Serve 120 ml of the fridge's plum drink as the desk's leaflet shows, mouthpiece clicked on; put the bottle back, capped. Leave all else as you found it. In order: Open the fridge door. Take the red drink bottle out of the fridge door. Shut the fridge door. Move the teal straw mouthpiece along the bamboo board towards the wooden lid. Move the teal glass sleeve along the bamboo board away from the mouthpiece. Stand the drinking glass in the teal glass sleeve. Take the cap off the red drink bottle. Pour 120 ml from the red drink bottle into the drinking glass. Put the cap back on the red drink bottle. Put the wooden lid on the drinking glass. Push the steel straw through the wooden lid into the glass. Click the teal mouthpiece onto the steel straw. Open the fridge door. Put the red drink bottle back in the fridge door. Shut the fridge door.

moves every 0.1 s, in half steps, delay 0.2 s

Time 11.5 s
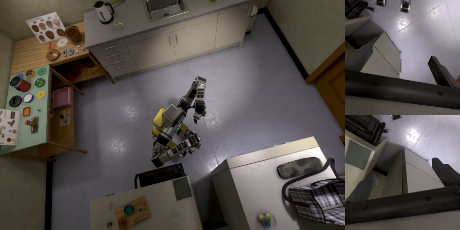C568 R495847316500600500553500585110e432813288 L507831371500600500553500585110e511811434

hold
R500506500 L500506500
R500520500e500518500 L500518500e500518500
R500536500e500536500 L500536500e500536500
R500546500e499546498 L500548500e501546502
R500550500e500544496 L500550500e504544503
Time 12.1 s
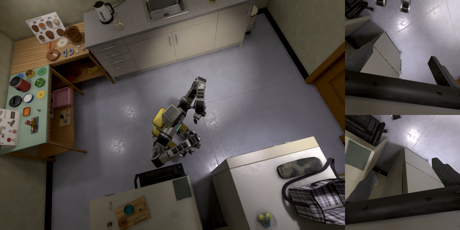C568 R495852316500600500553500585110e431817287 L507835371500600500553500585110e511815434

R500544500e499542498 L500544500e503542501
R500536500e501540502 L500536500e499540498
R500526500e501536506 L500526500e495536496
hold
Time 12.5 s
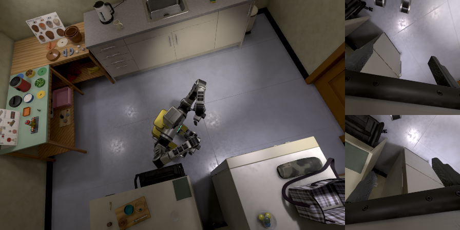C568 R495861316500600500553500585110e431826287 L507845371500600500553500585110e512824434

hold
hold
hold
hold
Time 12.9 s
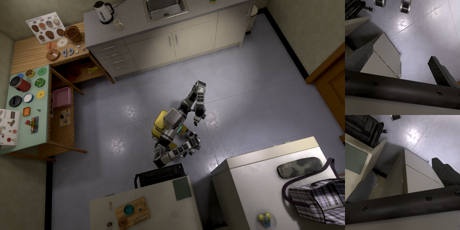C568 R495863316500600500553500585110e432829288 L507847371500600500553500585110e511826434

R510510502502508499500 L513492495495498498500
R523524506505516497500 L528480488487496496500
R542542512509528495500 L550464479476492492500
R558556517514540493500 L568450471467488488500e503504505
R572568521519550493500 L590440465457482486500e504504507
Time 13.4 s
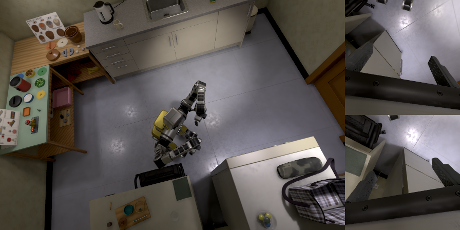C568 R497865316501600502557498582110e433829287 L510844369501600495552503586110e512827434

R577578523523556492500 L606434461450478486500e510508506
R576580528530556493500 L618440459449474488500e518510504
R568576535535554493500 L621448455449472493500e522512500
R558568542539550493500 L621458446450472495500e529516494
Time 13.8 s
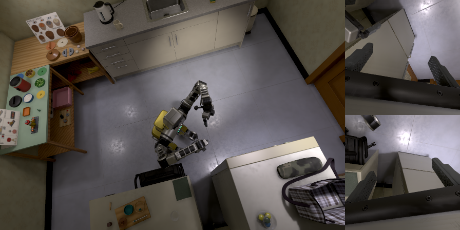C568 R513881321509598515584484551110e442832286 L531830361515591462540529587110e514828435

R550560548545544495500 L619470438449472497500e531518491
R540546551551540494500 L610484425450474499500
R533530555554534492500e507536461 L599494413448478500500
R522510556558530490500e499540455 L578500399445484502500
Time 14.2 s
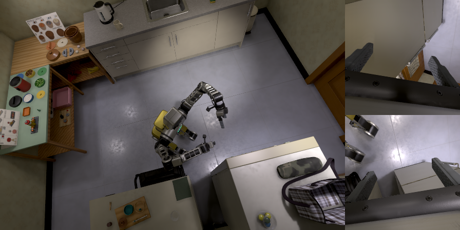C568 R525896331522589539595472512110e447838281 L557822349528572436524559577110e521832432

R517496554560526489500e494548449 L557504389443492503500
R511480546559522487500 L528508389441500504500
R506468537556520487500 L504508394438508507500
R502462526551520485500 L483506414438514512500
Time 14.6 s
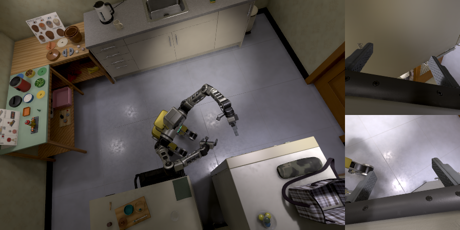C568 R529898342536569563593468481110e447845274 L572822331534547419517582554110e527837430

R502462512545520483500 L469506433439518516500
R501464502538520482500 L461508455439522521500
R501468493532520483500 L459510478442524523500
R503476485526520484500 L465512507447526528500
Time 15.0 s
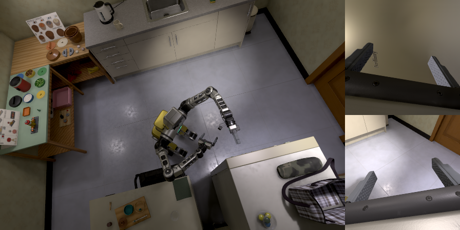C568 R530890347555533577583471453110e443861262 L569824311522504403511599506110e538849429

R502484478520520487500 L473516525450526530500
R505494475515520490500 L487524540457522534500
R505500475511518492500 L495530550464520535500
R508506476510518493500 L500536556468518535500
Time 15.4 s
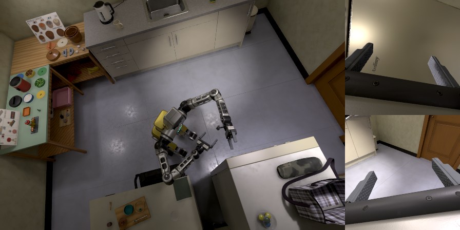C568 R531885344569513571572473436110e439870257 L563827313508469405487594468110e549872432

R511514474508520494500 L509546561473518534500
R511520474507522496500 L514554567478518536500
R516530474507522496500 L522570577483520541500
R520540474506524499500 L526584584487520545500
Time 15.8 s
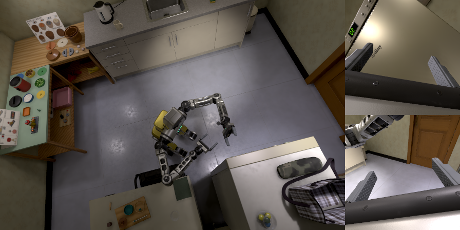C568 R533887339578506563562474426110e438875255 L563834323507452413463580453110e551894435

R523552475507524501500e521548501 L530598584496520549500
R523558479507524501500 L526602581505522549500
R525564483510526502500 L518604578512524548500
R525570487511528503500 L511602578515528551500e439516590
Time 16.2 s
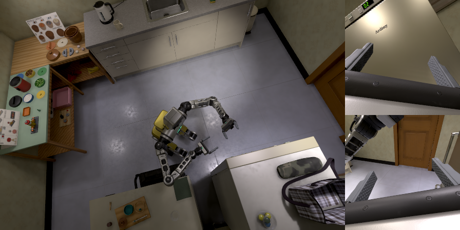C568 R537895333588502548547478415110e440883254 L569852341512447416433558454110e542921444

R523576492513528504500 L500594574521530552500
R519580497517530502500 L490582571522532552500
R513576500519528501500 L482562561520532548500
R508566503517524502500 L478546550519530540500
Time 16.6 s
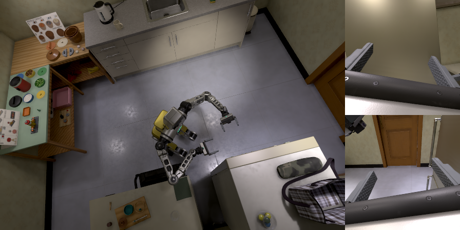C568 R542910330595501530530486406110e447896257 L571873358513462408409532474110e529925463

R504548503513518502500 L480528535513524529500
R504532503508512503500 L486516525508516520500
R503518501504506500500 L493508513506508511500
hold
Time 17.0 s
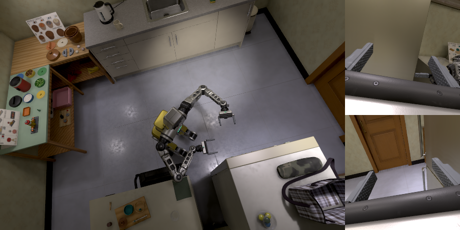C568 R544924331599500512512498401110e454911262 L567884369503477403400505496110e521916475

hold
hold
L498500501
B499500505
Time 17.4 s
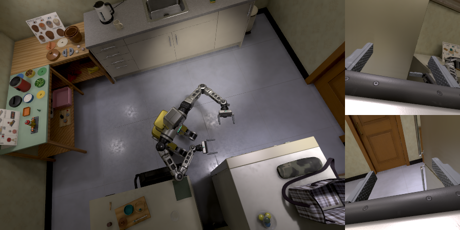C568 R544926331600500509509500400110e454914264 L567885370501479402400500499110e520914477

B497500515
B495500528
B493500539
R499500503 L501500502 B491500550
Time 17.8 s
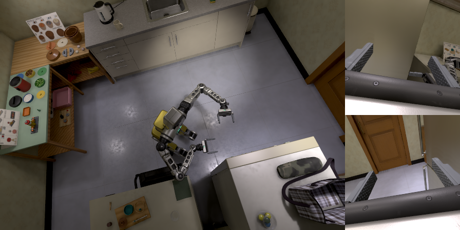C568 R545926336599500514514500401110e458914265 L566885377505479402400500495110e515915481

Re504494500 B490499559
L499500503 B489499567
B488499572
R501500502 B487499576
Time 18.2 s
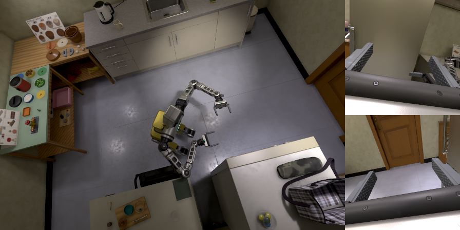C568 R547926357595500531531500405110e474913272 L561885401522479405402500478110e492915495

L500500500 B486499577
B486499576
B487499573
B489499568
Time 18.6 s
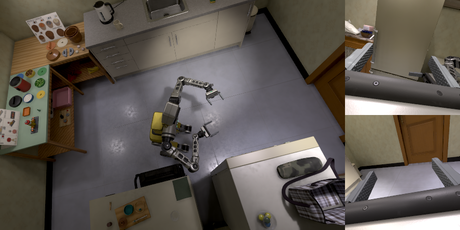C568 R545926382587500549549500413110e489913282 L549885427540479411409500459110e468915504

B490500561
B491500552
B492500542
L501500497 B495499530
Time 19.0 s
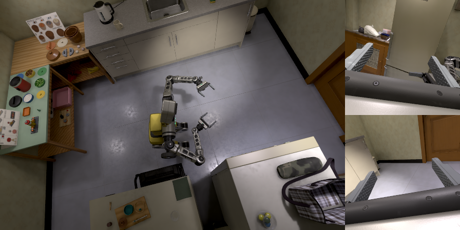C568 R537926407575500567567500425110e505913300 L531885453559479422420500440110e431915510

R501500497 B497500518
B500500507
L502500499 B505500505
B514500510
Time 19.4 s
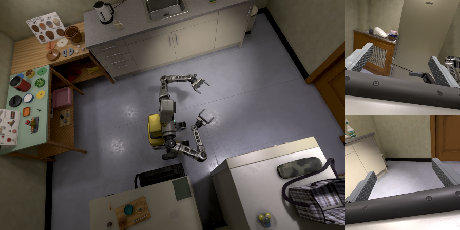C568 R534926414570500571571500430110e509913305 L525885459563479426424500435110e421915510

R502502499 B523500518
B531501525
L500500500 B538501532
R499500503 B546502537
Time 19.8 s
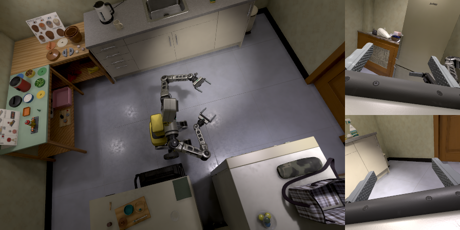C568 R540926419567500574574500433110e516913308 L529885464566479428426500432110e423915511

B552502542
B557502546
B562503550
B566503553
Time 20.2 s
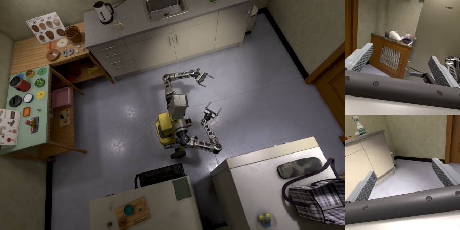C568 R555926437558500581581500442110e542913323 L539885480574479436435500424110e428915514

L499502503 B568504556
L498500501 B569504557
B570504557
B570503556
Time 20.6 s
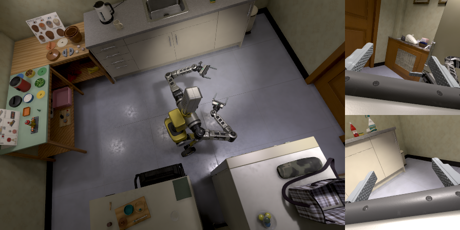C568 R572926464544500590590500456110e578913349 L550885504584480449448500415110e435915520

B568503555
B565503553
B561503550
B557503546
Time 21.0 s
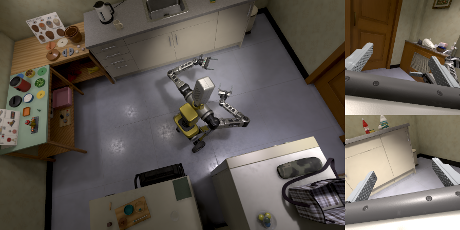C568 R587926499527500596596500473110e618913392 L557885534592480466465500406110e442915529

B551502542
R500500500 B545502536
B537501530
B530501524
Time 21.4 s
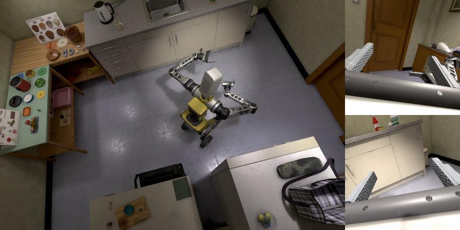C568 R592926522515500599599500485110e633913415 L559885553595480476476500403110e444915534

L501498497 B521500518
R501500497 L502500499 B513500511
B506500504
B505500497
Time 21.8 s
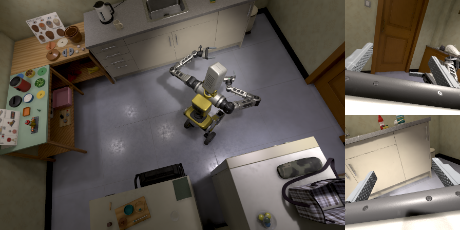C568 R594926535508500600600500492110e644913435 L559885564596480483483500402110e446915538

B511500490
B521499484
B530499479
L503500501 B537499474
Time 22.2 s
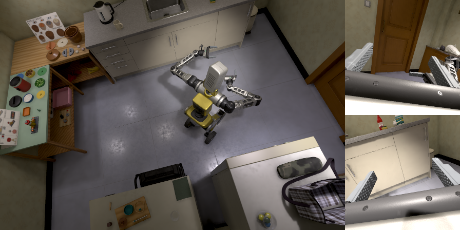C568 R598926536510500599599500490110e646913435 L563885566596479481481500402110e449915540

R503500501500502500500 B544499468
L503500501 B550499463
B555498459
B560497455
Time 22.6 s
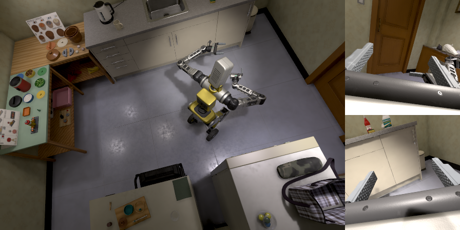C568 R622926543521500598598500479110e659913438 L590885576594479472471500404110e475915563

B564497452
L502502499 B567497450
B569497449
B571497448
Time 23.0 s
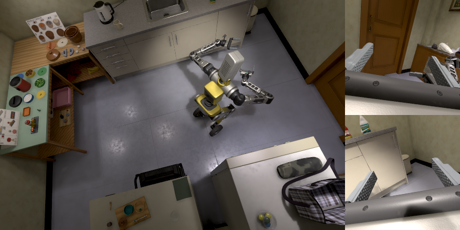C568 R651926547533500594594500467110e673913438 L624885584590479460460500409110e503915582

B571497447
B570496447
B568496449
B566497451
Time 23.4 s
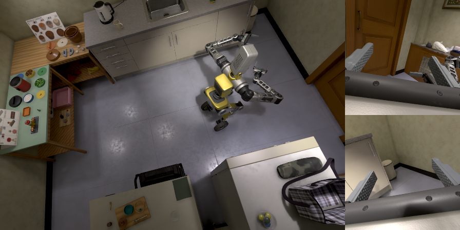C568 R689926547547500588588500453110e693913436 L668885588582479447446500416110e548915605

B562498454
B558498457
B552498461
B546498466
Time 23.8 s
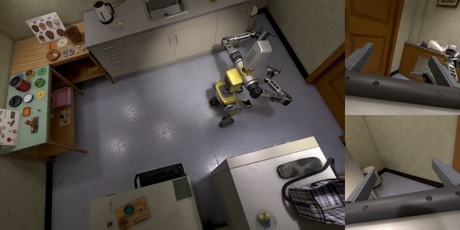C568 R727926541561500579579500439110e715913430 L713885585572479434433500426110e603915623

B539499471
L498498501 B533499476
R498500501 B525500481
B517500487
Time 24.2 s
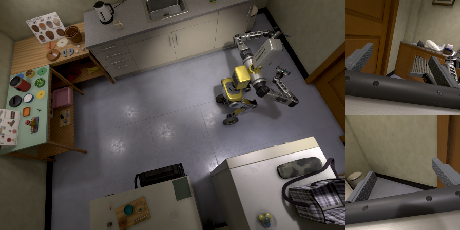C568 R748926535568500573573500432110e726913426 L738885579566479428426500432110e632915627

L496500502 B508500494
R498498501 B502500497
B500500495
B502500490
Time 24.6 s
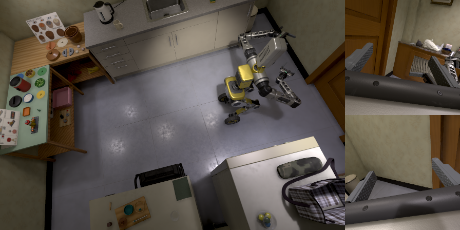C568 R753926533570500572572500430110e729913424 L744885578564480426425500434110e639915628

B504500484
B505500478
L502500499 B506500473
B507500468
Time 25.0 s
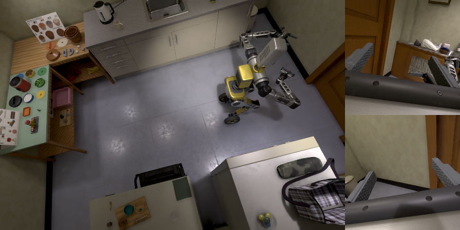C568 R755926528573500568568500427110e726913421 L748885573561479423422500438110e646915628

L502500499 B508500463
R501500497 B509500458
B510499454
B511499449
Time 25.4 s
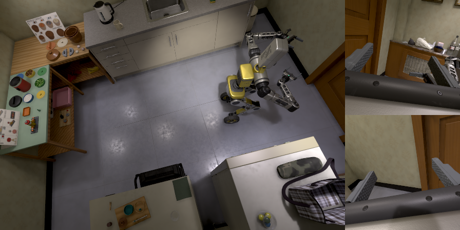C568 R760926518579500561561500421110e722913415 L758885563554479418416500445110e659915628

B511499445
B512500441
L499500498500502500500 B513500437
B514499433
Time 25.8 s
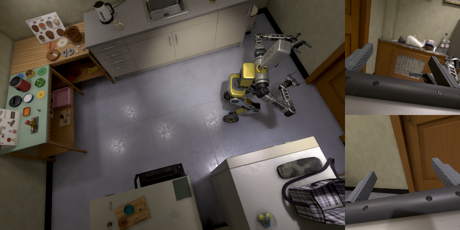C568 R767926496589500546546500411110e710913400 L772885541538479410408500461110e689915622

B515499430
B515499427
B516499425
B516499422
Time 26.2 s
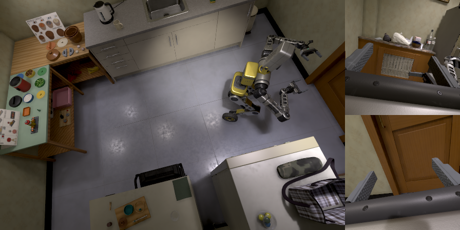C568 R769926473596500529529500404110e698913391 L783885517520479404402500480110e712915613

B517499420
R499500498 B517498418
B518498416
B518499415
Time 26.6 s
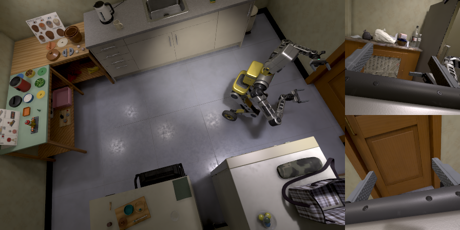C568 R766926444600500506506500400110e678913381 L790885483497479402400500503110e744915594

B518499414
L500500500 B518499414
B518498413
B518498414
